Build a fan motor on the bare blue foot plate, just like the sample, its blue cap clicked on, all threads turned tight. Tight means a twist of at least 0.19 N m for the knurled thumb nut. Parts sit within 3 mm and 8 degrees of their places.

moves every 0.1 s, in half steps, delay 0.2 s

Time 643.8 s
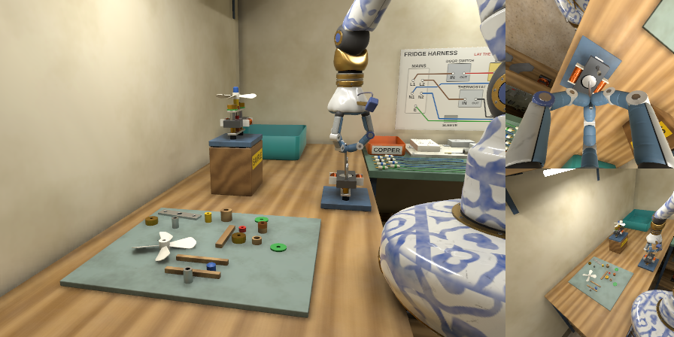C514 R554544460500600500403500523004t500491632i510505633m491505632e576430400

R500494500t500497500i501501500m499501500
R500484500
R500468500
R499436499
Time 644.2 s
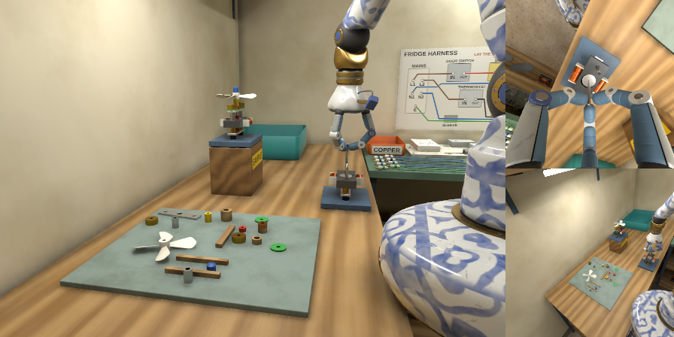C514 R554542460500600500403500523010t500488633i512507633m489506632e576430399

R493412493500498500500
R466430469500488500500
R434468446499476499500
R413506433499468499500
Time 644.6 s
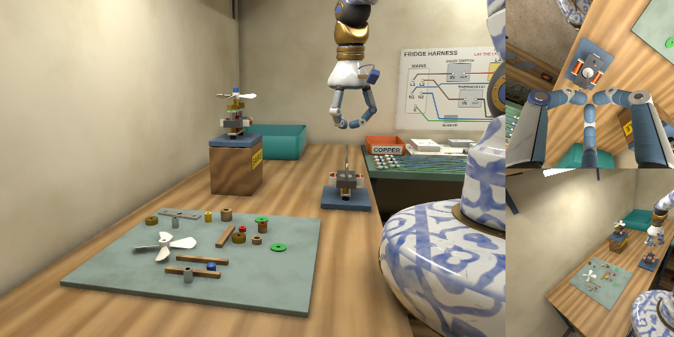C514 R553528459500600501402499521010t500487633i511507633m489506632e578427392

R407532426497464500500
R403542424499462501500
R401544422500462500500
R403542421500460500500
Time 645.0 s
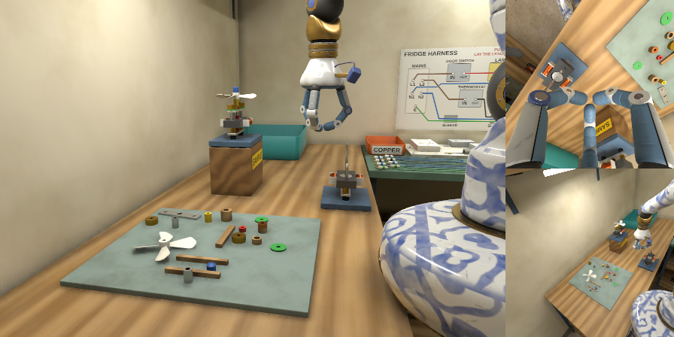C514 R537529446500600500400500500010t500487633i511507633m489506632e576425387

R404542423499462501500
R405544424499462501500e455518522
R407548426499462501500
R419560436500470503500
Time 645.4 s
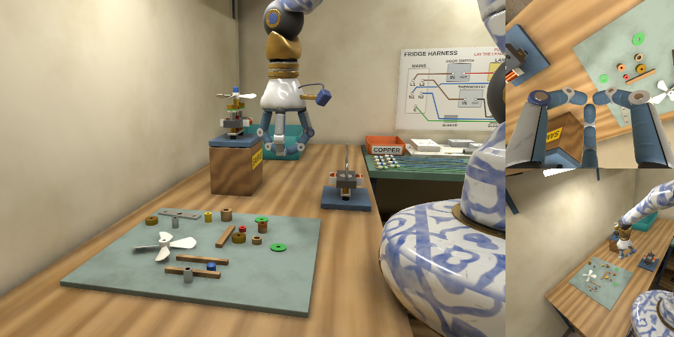C514 R513540427501600500405501467010t500487633i511507633m489506632e567428389

R436572448500478503500
R457574466
R478566485
R490548495
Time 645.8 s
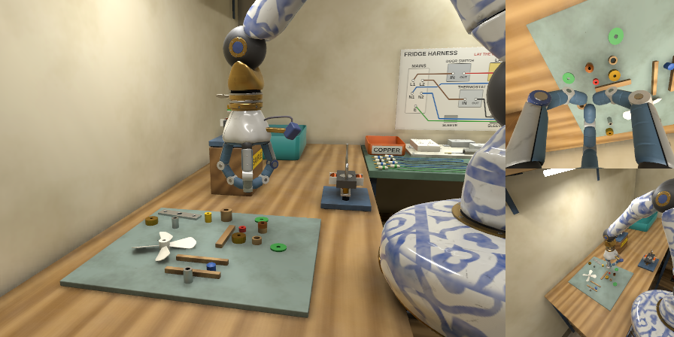C514 R497554413501600500414501448010t500487633i511507633m489506632e554434394

R497530500
R500514500
hold
hold
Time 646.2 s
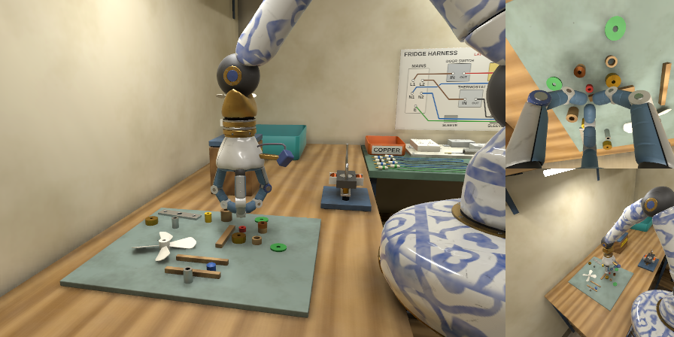C514 R495563412500600500414500449010t500487633i511507633m489506632e547439397

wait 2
Rt500508507i492495501m508496501
hold
Rt500510504i492495501m508496501
Rt500506501i492496500m508495500
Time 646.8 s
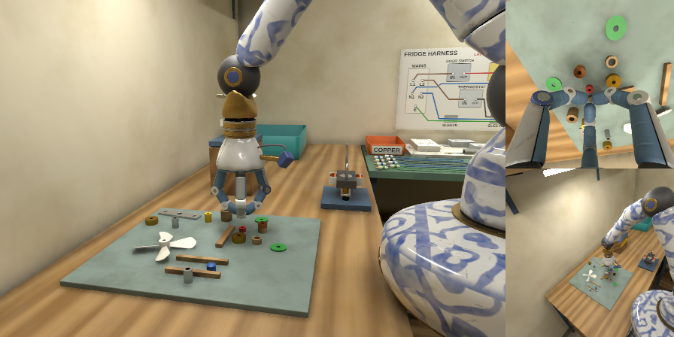C514 R495564412500600500414500449003t500491637i509505634m492505633e547440397

Rt500505500i492495500m508495500
Ri492495500m508495500
Rt500505499i494497501m506497501
Ri496498502m504498502
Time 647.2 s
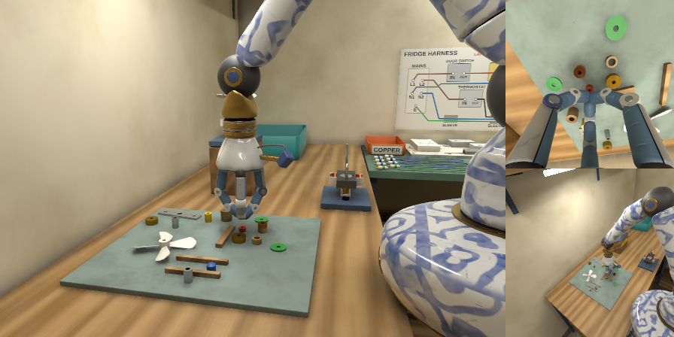C514 R495564412500600500414500449000t500493643i506503639m494503639e547440397

Rt500505498i497499502m502499502
Rt500503500i499500503m501500503
Rt500500501i500501503m500500503
Rt500500501m500500502
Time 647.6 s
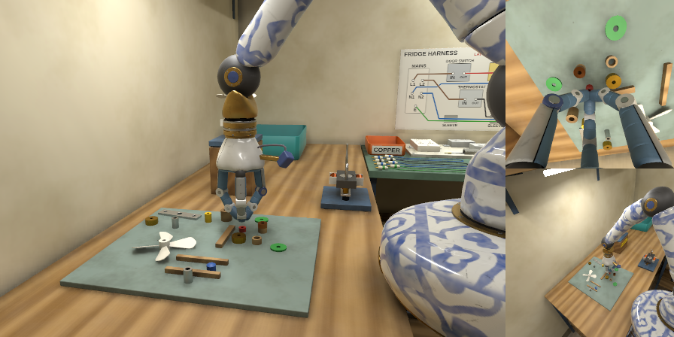C514 R495564412500600500414500449000t500492645i507503645m493504644e547440397

Rm500500501
R500504500500498500500
R501510501
R501514501
R500514500
R500510500
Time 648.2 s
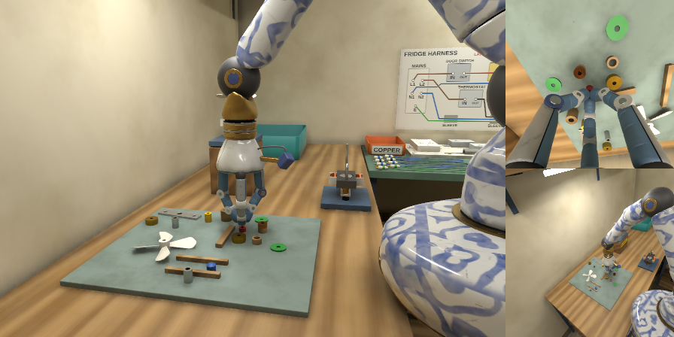C514 R495565412500600500415500448001t500491647i507504647m492504647e546440397

R500506500
R504504502
R507502505t500502500i499499500
R511502506
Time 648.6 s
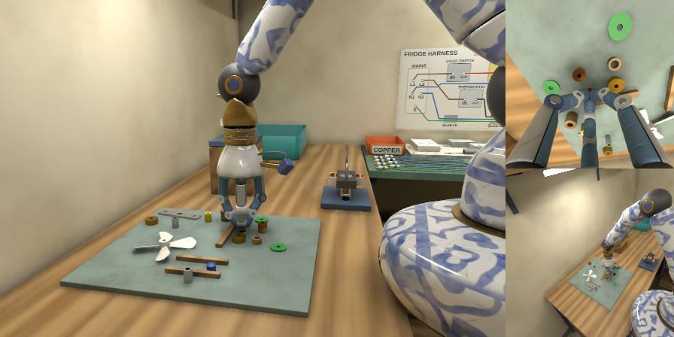C514 R495567412500600500415500448001t500491647i507504647m492504647e545441398

R514502509t500503500i499498500
R515504511t500502499i500497500m501499500
R515504511i500496500
R512504508t500501498i500495499
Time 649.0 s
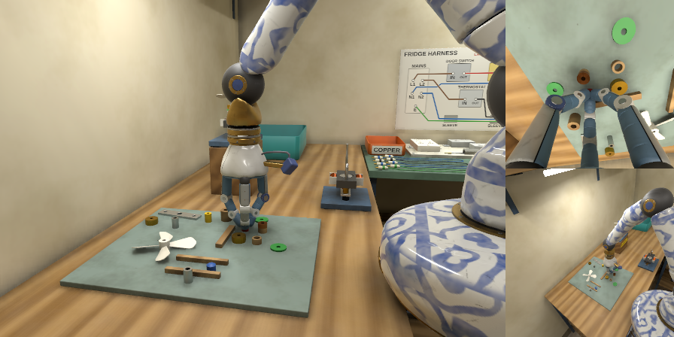C514 R497567413500600500415500448001t500492647i507505647m492505647e546441398

R508504506
R504500504
R503496503
R501486501t500501500i499501500
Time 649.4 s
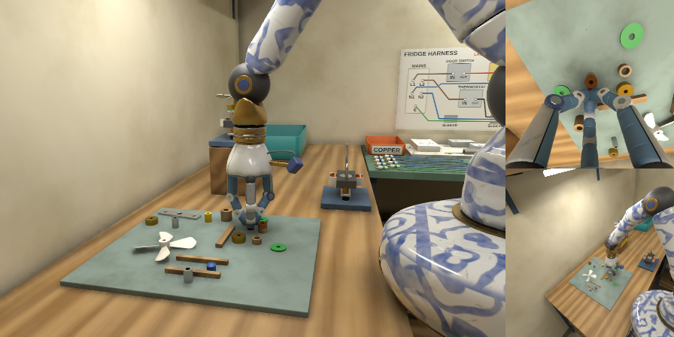C514 R499567415500600500415500448001t500492646i507504647m492504647e547440399

R500478500
R500484500t500501500
hold
hold
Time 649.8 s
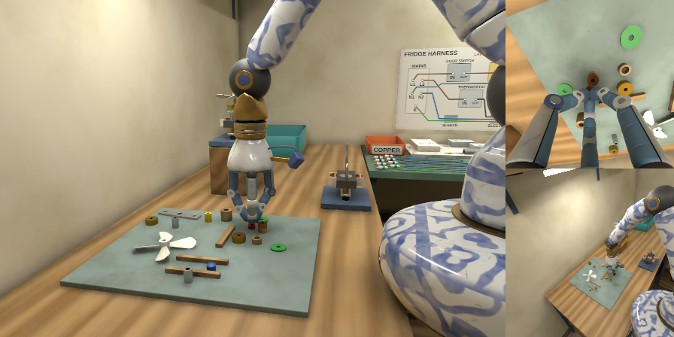C514 R499564415500600500415500448001t500491647i507504647m493504647e549439398

R499508499t500489500i504503493m496502493
R497516497t500475495i508505486m492505486
R496518498t500479489i508505487m492505487
R497514500t500487486
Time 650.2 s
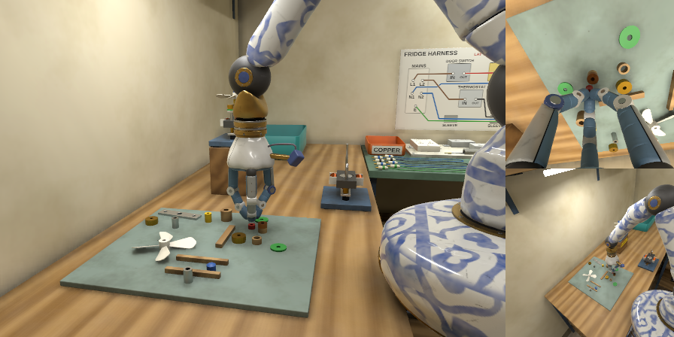C514 R499564415500600500415500448002t500489647i507504646m492504646e549439398

R499508499t500498491
Rt500503496
Rt500505499
Rt500507499
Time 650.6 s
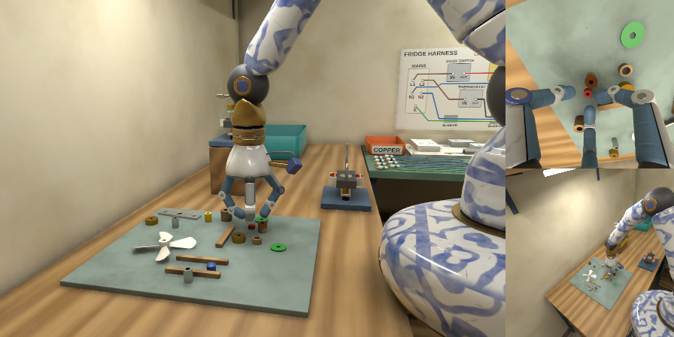C514 R498567415500600500415500448027t500469634i515509633m485509633e547440399

Rt500507500
Rt500508500
Rt500502499i498499499m502499499
Rt500504497i494497496m506497496
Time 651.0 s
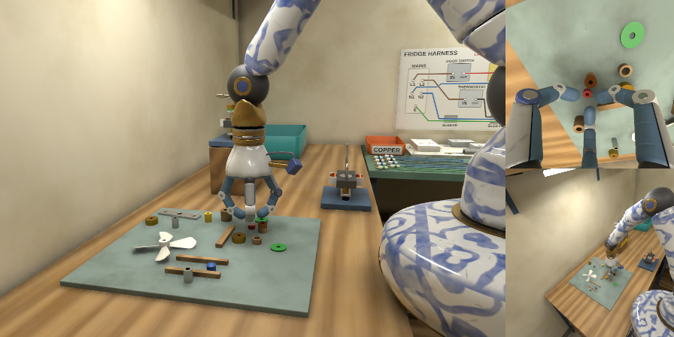C514 R498567415500600500415500448023t500476633i515509633m484509633e547440399

R501500501t500501499i499500499m501500499
R501504501500504500500t500502501i502501501m498501501
R501508501500506500500
R503510503500506500500
